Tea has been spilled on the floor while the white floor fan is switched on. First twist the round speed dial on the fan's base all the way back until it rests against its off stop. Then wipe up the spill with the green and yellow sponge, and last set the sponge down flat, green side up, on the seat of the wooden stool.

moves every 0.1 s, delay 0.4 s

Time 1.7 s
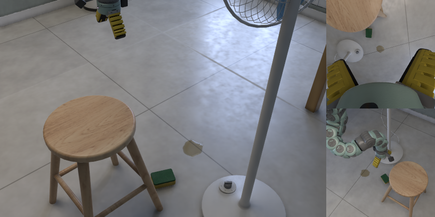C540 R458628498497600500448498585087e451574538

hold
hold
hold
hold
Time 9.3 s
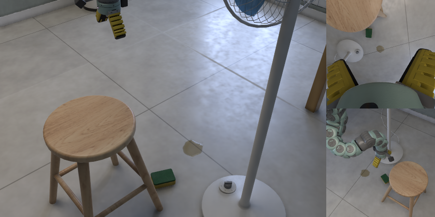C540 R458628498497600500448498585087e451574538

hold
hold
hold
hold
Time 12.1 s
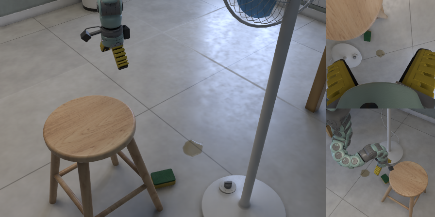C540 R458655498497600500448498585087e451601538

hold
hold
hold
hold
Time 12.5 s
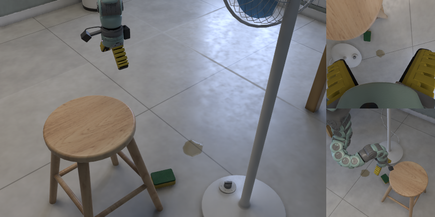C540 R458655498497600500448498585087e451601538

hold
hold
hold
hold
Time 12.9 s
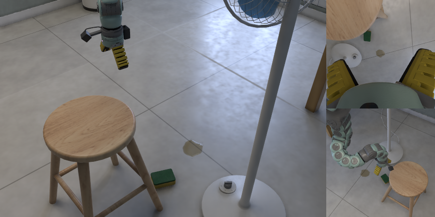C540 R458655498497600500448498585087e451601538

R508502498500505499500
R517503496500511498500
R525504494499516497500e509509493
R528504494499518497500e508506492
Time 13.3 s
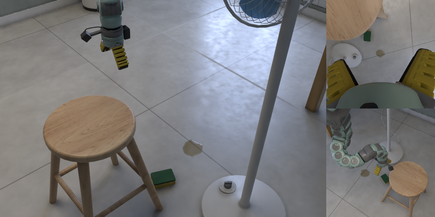C540 R458655498497600500448498585087e451601538

R529505493499519497500e507505490
R530504493499519497500e507504489
R529504493499519497500e507504489
R529504493499519496500e507505489
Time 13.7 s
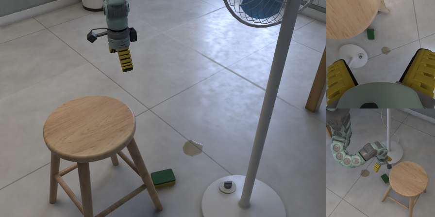C540 R465656497500600499462501593087e453604537

R529505493499519496500e508506488
R530504492498520497500e509505488
R530504492498520497500e509504488
R529504493499519496500e509504487
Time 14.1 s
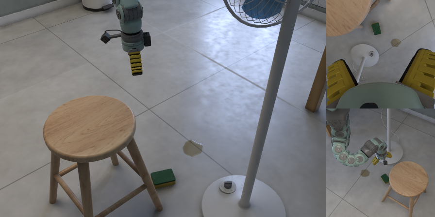C540 R477658494504600498488503599087e456605533

R529505494499519496500e510505487
R529504493499519497500e512505487
R530504493498519497500e516508490
R530504493498519496500
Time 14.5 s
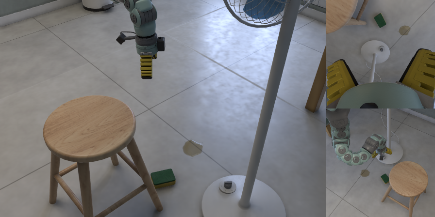C540 R489660491508600494515505599087e460608527

R530505493499520496500
R529505493499520496500
R529504493498519497500
R530503493498519497500
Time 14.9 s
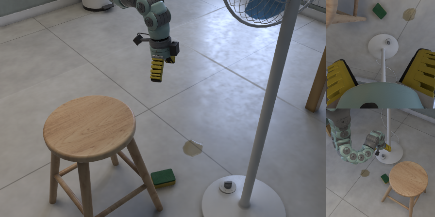C540 R501662488511599490540505591087e465610522

R530503493498519496500
R530504492499519496500
R529505493499519497500
R529504493498519497500
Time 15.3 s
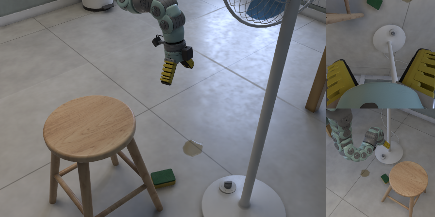C540 R513664486512598486564503577087e474615520

R530504493498519496500
R529504493498519496500
R529504493498519496500
R529504494499519497500
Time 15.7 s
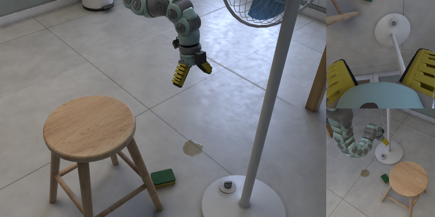C540 R525666483513597481582500557087e485618519

R529504494499519497500
R529503493498519496500
R529503492498519496500
R529504493499519496500
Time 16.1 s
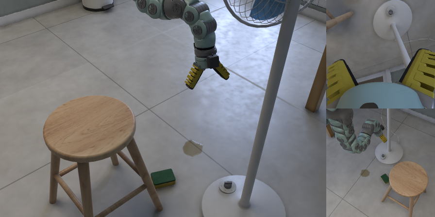C540 R537667480512596476594496533087e497620518

R529503493498519496500
R529504494498519496500
R526502494498517497500
R521502495499514497500
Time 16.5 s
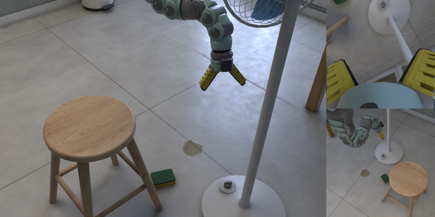C540 R549669477510596472599492507087e510619518

R512500496499508498500
hold
hold
hold
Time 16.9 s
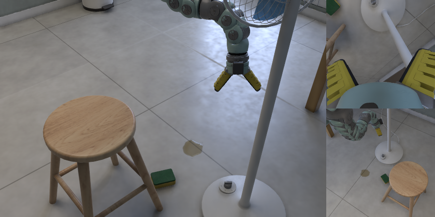C540 R560671475506595468598488483087e523617517

R501500500
hold
hold
hold
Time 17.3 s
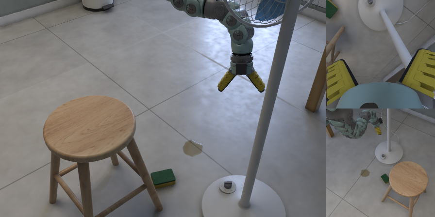C540 R562671474506594468597486478087e526615516

R499502500
R500506500e498506498
R500510500e499510498
R500512500e500514499
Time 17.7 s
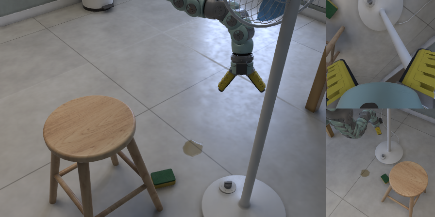C540 R562671474506594468597486478087e526615516

R500515500e500516500
R500519500e500520499
R500522500e500522499
R500525500e501523500
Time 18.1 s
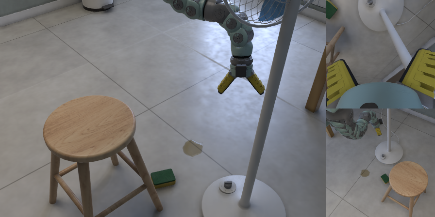C540 R562674474506594468597486478087e526617515

R500528500e501523500
R500526500e501522500
R500522500e500521500
R500520500e499521500
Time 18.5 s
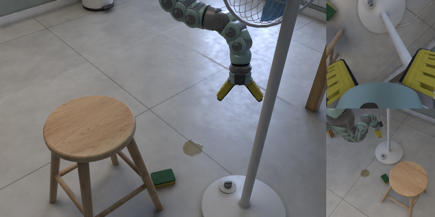C540 R562682474506594468597486478087e526625515

R500521500e499522500
R500522500e500523500
R500523500e500523500
R500523500e500523500
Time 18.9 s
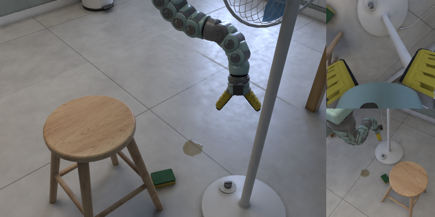C540 R563692474506594468597486478087e526634515

R500522500e500522500
R500521500e500522500
R500522500e500522500
R500522500e500522500
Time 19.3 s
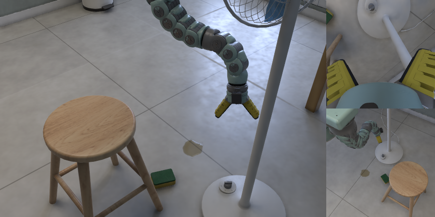C540 R562701474506594468597486478087e526643515

R500522500e500522500
R500521500e500522500
R500523500e500522500
R500521500e500522500
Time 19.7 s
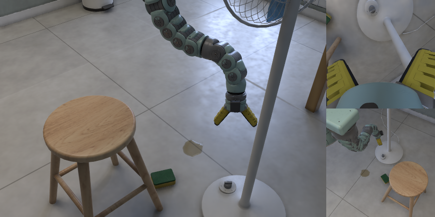C540 R562710474506594468597486478087e526651515

R500522500e500522500
R500522500e500522500
R500522500e500522500
R500521500e500522500
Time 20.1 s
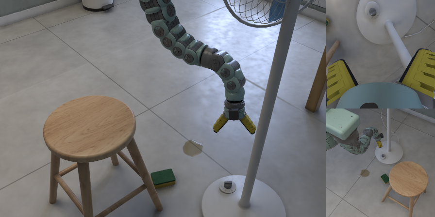C540 R563718474506594468597486478087e526660515

R500521500e500522500
R500523500e500522500
R500523500e500522500
R500522500e500522500
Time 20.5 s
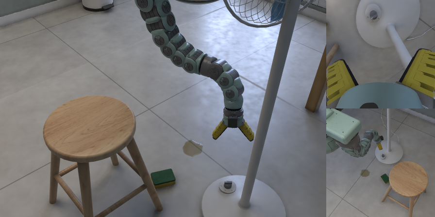C540 R562727474506594468597486478087e526669515

R500521500e500522500
R500521500e500522500
R500522500e500522500
R500522500e500522500
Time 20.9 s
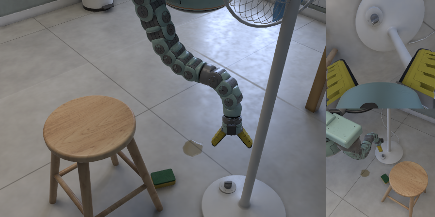C540 R563736474506594468597486478087e526678515

R500522500e500522500
R500521500e500522500
R500522500e500522500
R500523500e500522500
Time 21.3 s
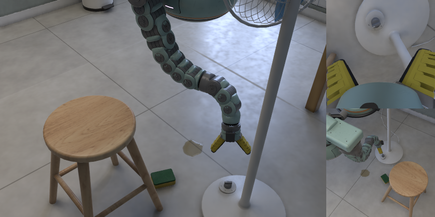C540 R563745474506594468597486478087e526687515

R500522500e500522500
R499522500e499522500
R499521500e499522500
R500521500e500522500
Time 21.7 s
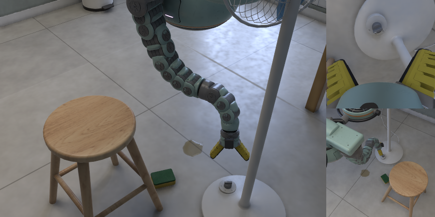C540 R563754474506594468597486478087e526696515

R501520500e500522500
R501518500e500522500
R500515500e500520501
R500512500e500514501
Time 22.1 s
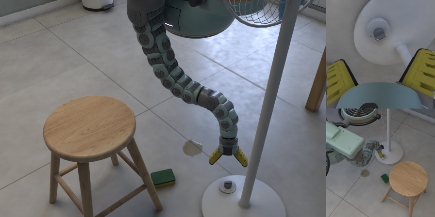C540 R562762474506594468597486478087e526704515

R500508500e500509500
R500505500
hold
hold
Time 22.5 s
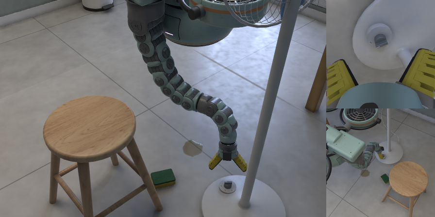C540 R562769474506594468597486479087e526713515

hold
hold
hold
hold
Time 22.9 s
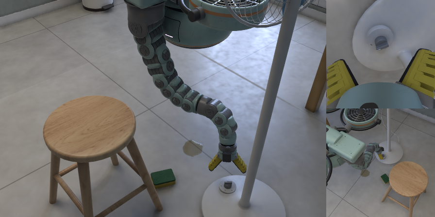C540 R562771474506594468597486478087e526715515

hold
hold
hold
hold
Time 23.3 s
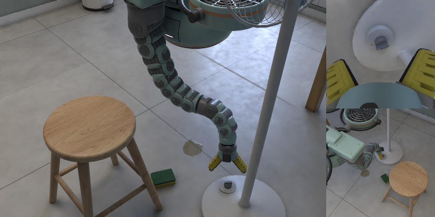C540 R562771475506594468597486478087e526715515

hold
hold
hold
hold
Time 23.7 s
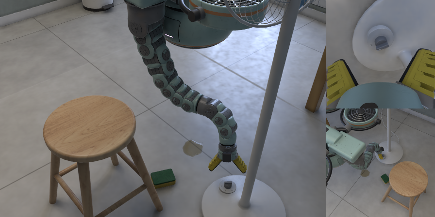C540 R562771475506594468597486478087e526715515

hold
hold
hold
hold
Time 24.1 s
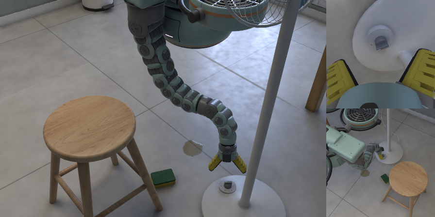C540 R562771475506594468597486478087e526715515

hold
hold
hold
hold
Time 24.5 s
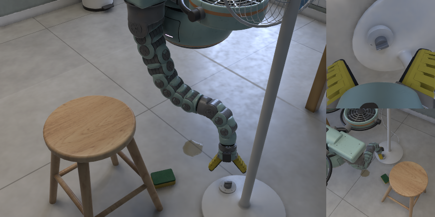C540 R562771475506594468597486478087e526715515

hold
hold
hold
hold
